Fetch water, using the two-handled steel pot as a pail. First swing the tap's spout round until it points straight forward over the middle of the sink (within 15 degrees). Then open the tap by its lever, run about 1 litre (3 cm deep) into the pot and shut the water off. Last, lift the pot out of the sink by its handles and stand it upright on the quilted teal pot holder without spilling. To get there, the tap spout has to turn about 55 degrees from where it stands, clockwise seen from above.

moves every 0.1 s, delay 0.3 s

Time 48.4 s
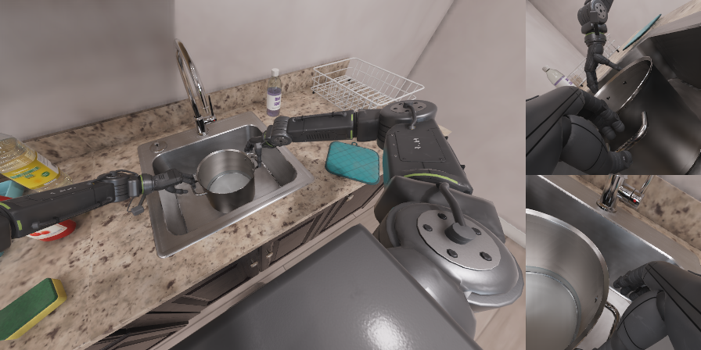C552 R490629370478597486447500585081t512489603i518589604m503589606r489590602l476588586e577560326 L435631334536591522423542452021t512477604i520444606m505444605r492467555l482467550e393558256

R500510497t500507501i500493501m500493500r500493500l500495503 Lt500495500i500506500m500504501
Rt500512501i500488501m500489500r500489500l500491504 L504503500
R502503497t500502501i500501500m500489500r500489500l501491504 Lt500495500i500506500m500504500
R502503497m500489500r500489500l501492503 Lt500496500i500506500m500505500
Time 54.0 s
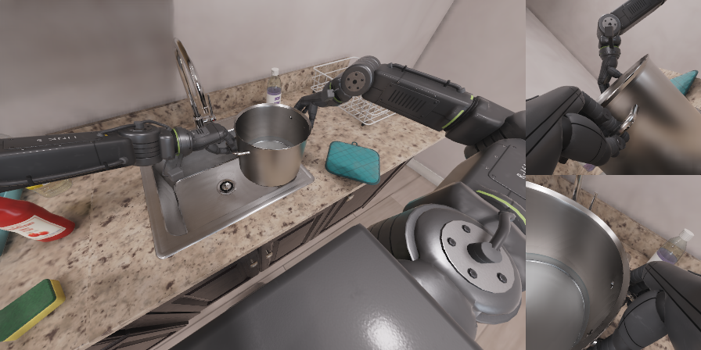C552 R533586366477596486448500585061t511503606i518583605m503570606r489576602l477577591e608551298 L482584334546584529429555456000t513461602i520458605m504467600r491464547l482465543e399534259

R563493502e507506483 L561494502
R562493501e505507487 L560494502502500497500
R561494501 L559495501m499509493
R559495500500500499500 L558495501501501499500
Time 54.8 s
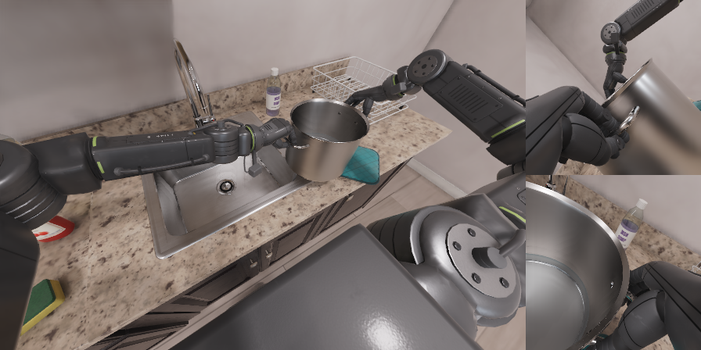C552 R573584369477596486448500585061t512503606i518583605m503570606r489576602l477577591e614555284 L522582338552579532433561458000t513461602i520459605m504468600r491464547l482465543e421545276

R539499499 L537500499
R534500499 L533501499i494519489
R528502499 L528502499
R523504499 L522504498m499508494
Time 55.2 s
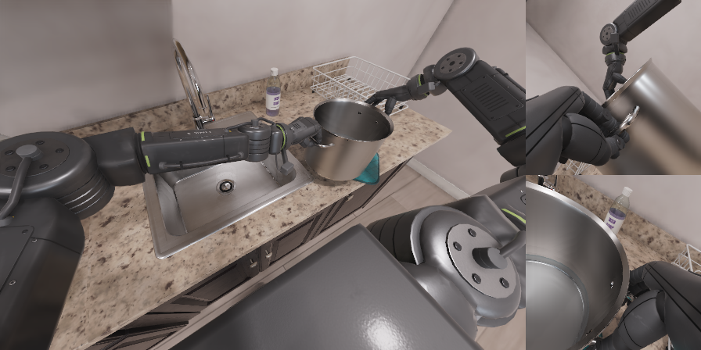C552 R589585370477596486448500586061t512503606i518583605m503570606r489576602l477577591e614555283 L538583339552579531432561459000t513461602i520459605m504468600r491464547l482465543e434546281

R517506499 L516507498
R512507498 L511509497
R507508498 L506509497
R503508497 L502509497t505465474
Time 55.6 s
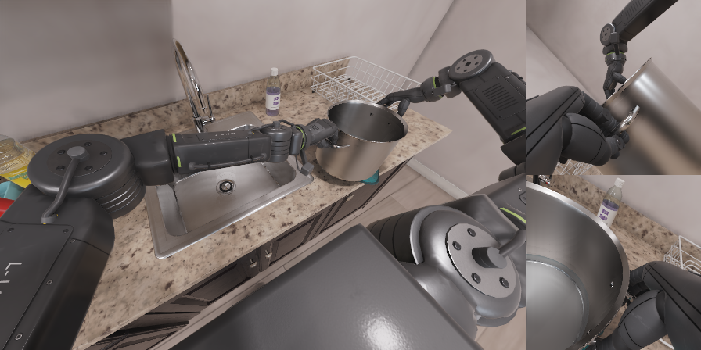C552 R599587371477596486448500586061t512503606i518583605m503570606r489576602l477577591e614555284 L548585340552579532432561459000t513461602i520459605m504468600r491464547l482465543e443549282

R500506497 L499507497
R499504496501500500500 L498506496
R499503496t501539496m500493500 L498503496
L499502498m499508495
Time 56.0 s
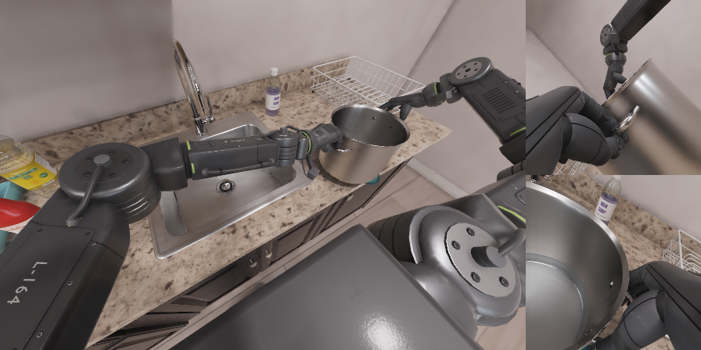C552 R602591371478596486448500586061t512503606i518583605m503570606r489576602l477577591e613555285 L551589340552579532432561459000t513461602i520459605m504468600r491464547l482465543e447553282

R500503499
Lm499507495
hold
hold
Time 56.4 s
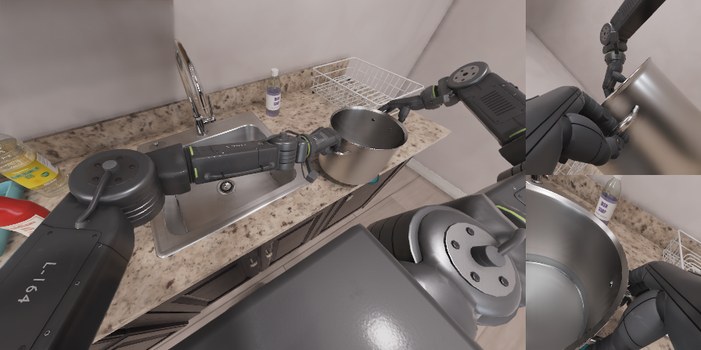C552 R603592372477597487449499586061t513503606i518583605m503570606r489576602l477577591e614555286 L552591341552579532433561459000t513461602i520459605m504468600r491464547l482465543e448556284

L499497499
hold
Lt504466474
hold
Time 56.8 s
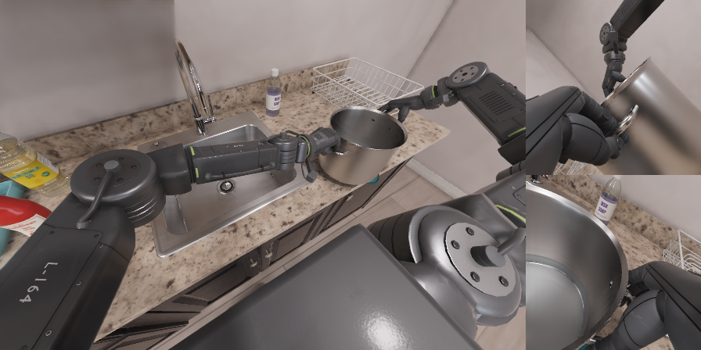C552 R603592372477597487448499586061t513503606i519583605m503570606r489576602l477577591e614555286 L552591341552579532433561459000t513460602i520459605m504468600r491464547l482465543e448556284

R500507498t499524499i499481502m500496499 L500500499t502477486i496512494m499504497
R500506498t500504500i500497501m500499500 L501501499t500496498i499502499m500501499
R500505498t500499500i500501500m500501500r500501500l500501500 L501501499t500501500i500499500m500499500
R500503499m500502500r500502500 Lt500501500i499499500m500498500
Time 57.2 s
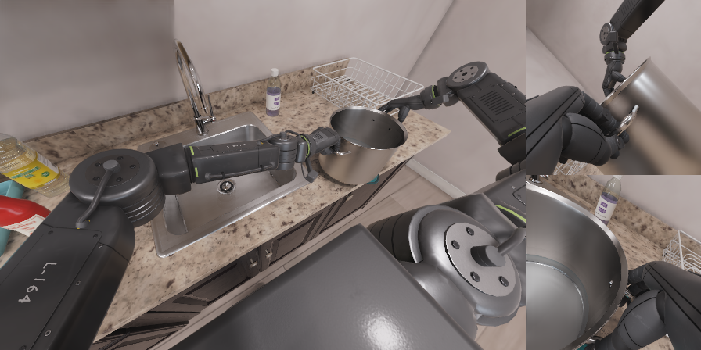C552 R603592372477597487448499586061t514503606i519583606m503570606r489576602l477577591e614555286 L551591341552579532432561459000t513460602i520459605m504468600r491464547l482465543e448555284

R500501499t499500501i499500500m500503500r500503500l500502499 L501500500t499501500i500498500m500497501
R500498499t499501501i499500500m500504500r500503500l500503499 Lt499500499i500497500m500496501
R500497499t498498500i499502500m500510500r500511500l500507497 Lt498507500i500492500m500486503r500500501l500501502
Rt498497499i499502500m500515500r500509500l499511495 L499499498t498514501i500489500m500481505r501503503l500502503
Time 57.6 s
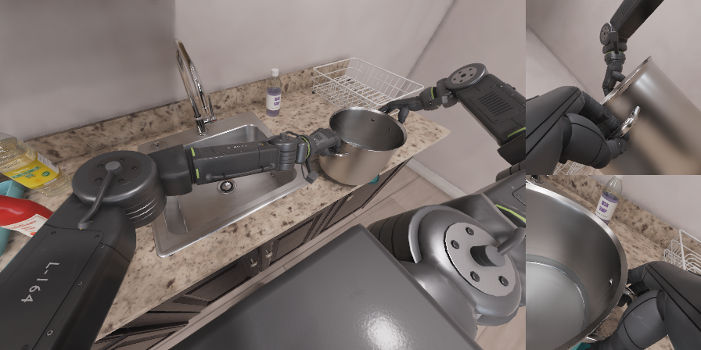C552 R603593372477597487448499586068t515498605i519587605m503571606r489577602l477578591e614555286 L552592341552579532433561459000t514465603i520457605m504467599r491464547l482465543e449556284

R499498500t497496498m500514499r500507500l500507496 L499500498t498516501i500490500m501483505r500501505l501503503
R499498499t498496498i499500500r500503500l500504498 Lt500507501m501483504r500501503l501501504
Rt499496499 L501500498t500500501m502484503r500500502
R501499499t500498500m501501500 Lm501485502r500500502l500500502
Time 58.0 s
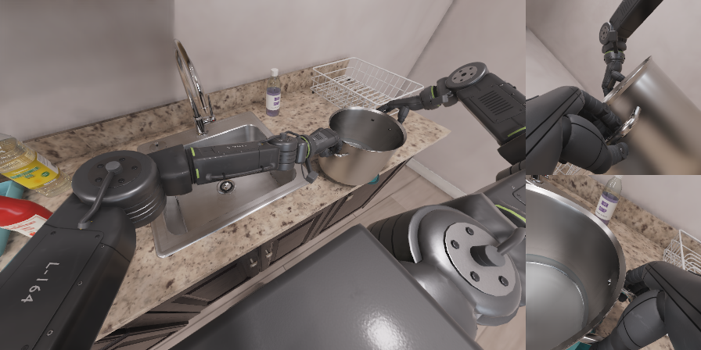C552 R603592372478597487448499586080t514493604i518589604m503581606r489587603l477584588e614555286 L551592341552579532432561459005t513472603i520450605m504459601r491465549l482466545e448556284

Rt501500500 L502499497t500498500m501485503
R501498500 L501498497m501487503r500500502l500500502
R502495501t501502501 L499495496m501488502r500500502
R506490503 L495491494
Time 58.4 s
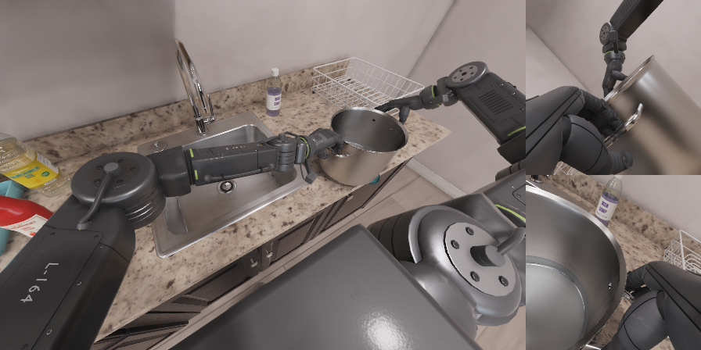C552 R603592372478597487448500586081t512488603i518589604m503589605r489590603l477588586e614555286 L551592341553579532433562459020t512478605i520444605m505448604r492466553l482467548e448557283

R511483505501500499500t501503501 L491486492r500500501
R517475508502500496500t500501500 L486481489m500493501e482489499
R521469509503500494500 L480477486m500496501e474490497
R523466510505500491500 L473474482m499503500
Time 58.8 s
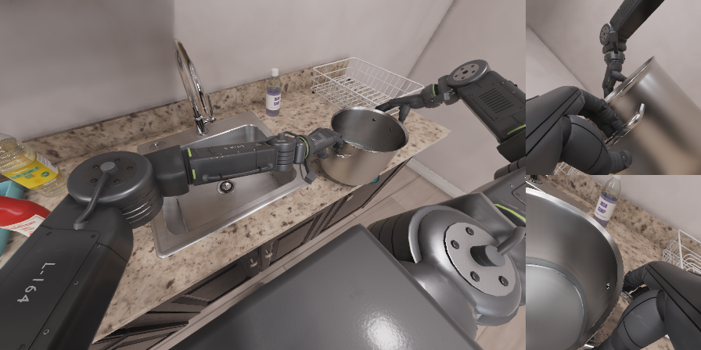C552 R604591373478597487448500586081t513489603i518589604m504590605r489590603l477588586e614554287 L550591340553579532433562459022t512477604i520444605m506441605r492466555l482467550e446556283

R522465509506500489500 L468473479m499508499
R518470507506500490500 L464473477m500508499
R514478505504500492500 L464475476m500505499
R508487503 L470479480
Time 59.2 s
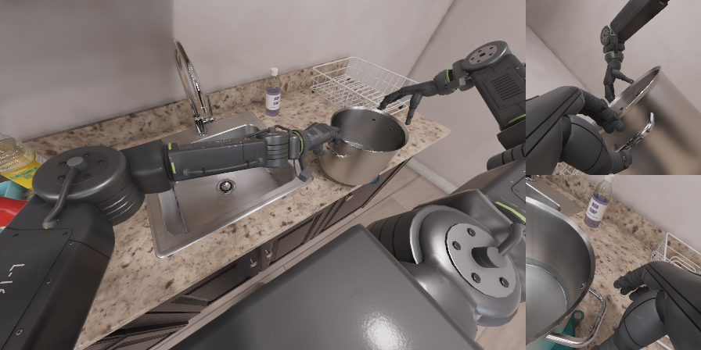C552 R610583376482598489448500585081t513490603i517589604m504590605r489590603l477588586e611553292 L545584337552579532433561459025t512477604i520444605m506435606r492466555l482467550e438553282

R504494501501500497500 L478485485
L487491491
hold
L498498496
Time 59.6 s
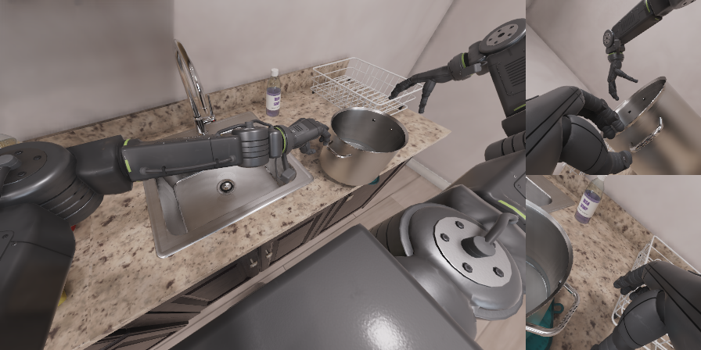C552 R615575379491599494448500585081t513490603i517589604m504590605r489590603l477588586e610549295 L534577331552579532433561459021t512477604i520444605m505443605r492466555l482467550e426548279

Rt500499500
L499499498
hold
hold
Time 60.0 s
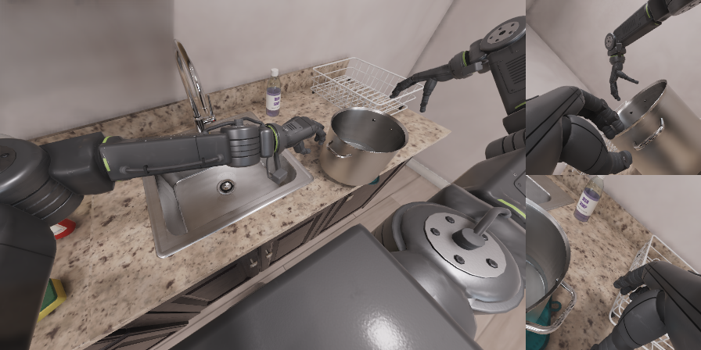C552 R616575379493600495448501585081t513490603i517589604m504590605r489590603l477588586e610549295 L531575329552579532432561459021t512477604i520444605m505443605r492466555l482467550e423546278

hold
L497499498
hold
L497500498
hold
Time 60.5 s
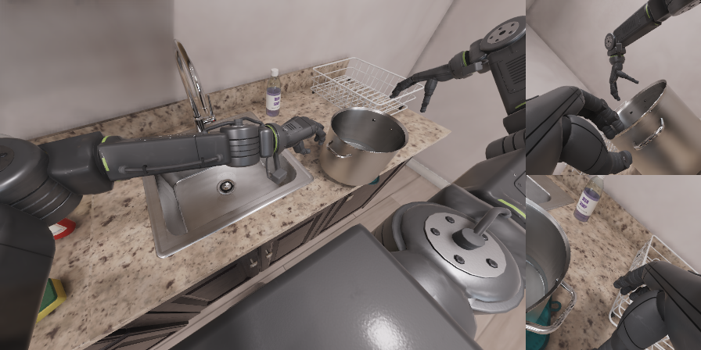C552 R616575379493600495448501585081t513489603i517589604m504590605r489590603l477588586e610549295 L531575329552579532432561459021t512477604i520444605m505443605r492466555l482467550e423546278

L499500498
hold
hold
hold
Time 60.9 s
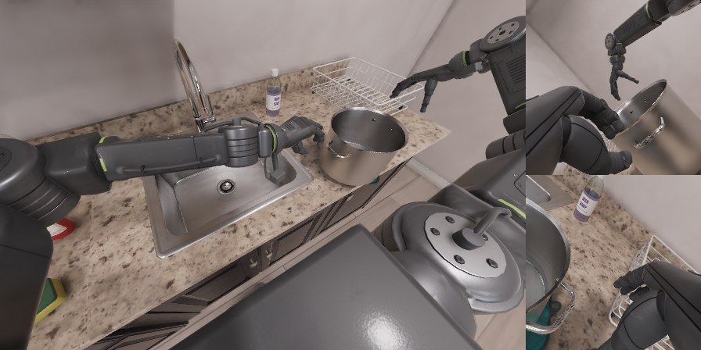C552 R616575379493600495448501585081t513489603i517589604m504590605r489590603l477588586e610549295 L530575328552579532432561459021t512477604i520444605m505443605r492466555l482467550e422546278

hold
hold
hold
hold
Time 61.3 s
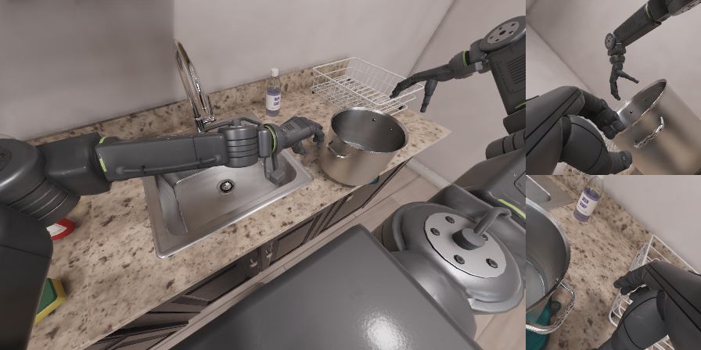C552 R616575379493600495448501585081t513489603i517589604m504590605r489590603l477588586e610549295 L530575328552579532432561459021t512477604i520444605m505443605r492466555l482467550e422546278

hold
hold
hold
hold
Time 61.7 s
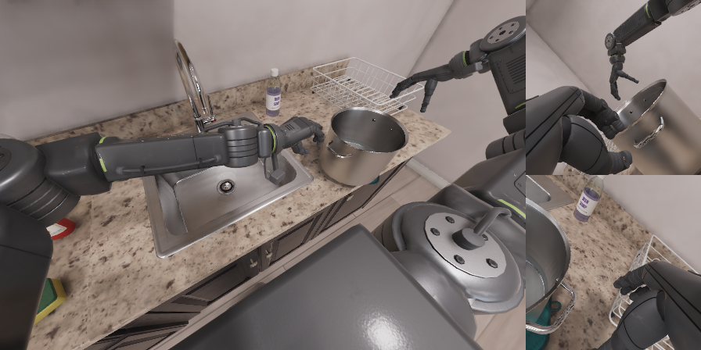C552 R616575379493600495448501585081t513489603i517589604m504590605r489590603l477588586e610549295 L530575328552579532432561459021t512477604i520444605m505443605r492466555l482467550e422546278

done
